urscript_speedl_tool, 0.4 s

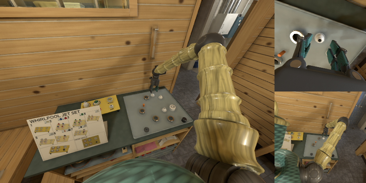R 186 660 808, -1 100 -1, 96 1 28, 58. Base. Head -22 40. Camera 752, 0 64 77, 100 0 0

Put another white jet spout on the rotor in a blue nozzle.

speedl(in_tool([0.001, 0.002, 0.010, 0.00, 0.00, 0.00]), a=5)
rq_move(123)
set_base([0.000, 0.000, 0.000])
set_head([0.00, 0.00])
